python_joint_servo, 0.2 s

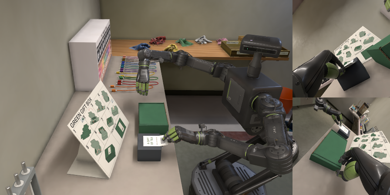R joints 100 35 -84 61 120 -81 -51, 577 -170 143, 0 0 -100, 20 98 0, 24, tips 15 28 124, 21 66 126, 4 67 125, -13 67 122, -27 69 109. L joints 83 66 -107 128 -31 -58 111, 539 213 82, 82 -12 -56, -55 8 -83, 0, tips 15 -42 124, 16 -56 125, 6 -44 69, -10 -40 61, -21 -39 55. Torso joints 237. Base. Camera 779 1074 804, -14 -86 -49, -99 15 2
right.servo_j([1.751, 0.607, -1.468, 1.057, 2.102, -1.415, -0.886])
right.gripper.move(0.024)
right.move_thumb(0.015, 0.028, 0.124)
right.move_index(0.021, 0.066, 0.126)
right.move_middle(0.004, 0.067, 0.125)
right.move_ring(-0.013, 0.067, 0.122)
right.move_little(-0.027, 0.069, 0.109)
left.servo_j([1.452, 1.160, -1.861, 2.230, -0.539, -1.021, 1.936])
left.gripper.move(0.000)
left.move_thumb(0.015, -0.042, 0.124)
left.move_index(0.016, -0.056, 0.125)
left.move_middle(0.006, -0.044, 0.069)
left.move_ring(-0.010, -0.040, 0.061)
left.move_little(-0.021, -0.039, 0.055)
torso.move(0.237)
base.move(0.000, 0.000, 0.000)

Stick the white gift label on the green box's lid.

right.servo_j([1.752, 0.608, -1.468, 1.058, 2.102, -1.415, -0.886])
right.move_index(0.021, 0.066, 0.125)
left.servo_j([1.471, 1.166, -1.852, 2.237, -0.507, -1.010, 1.918])
left.move_thumb(0.016, -0.048, 0.122)
left.move_index(0.017, -0.048, 0.123)
left.move_middle(0.006, -0.044, 0.066)
left.move_ring(-0.010, -0.041, 0.059)
left.move_little(-0.021, -0.040, 0.053)
